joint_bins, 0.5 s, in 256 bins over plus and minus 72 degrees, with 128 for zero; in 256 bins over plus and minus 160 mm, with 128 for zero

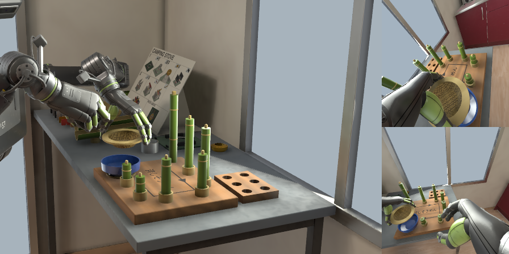R joints 37 74 3 121 103 -80 52, 384 -257 246, -4 64 -77, 100 6 0, 34, tips 15 22 125, 24 71 126, 6 71 126, -10 40 66, -21 39 59. L joints 87 30 -72 124 61 -89 77, 419 9 126, -2 -14 -99, -96 26 -2, 96, tips 16 19 119, 21 -113 121, 4 -108 124, -12 -105 121, -28 -102 103. Torso joints 251. Base. Camera 699 -1471 582, -6 96 -27, 100 7 2

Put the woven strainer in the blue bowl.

128 128 128 128 128 128 128 90 128 128 128 128 128 128 128 128 128 128 128 128 128 128 128 123 127 124 131 121 130 131 255 128 128 128 128 128 128 128 128 128 128 128 128 128 128 128 128 128 128 128
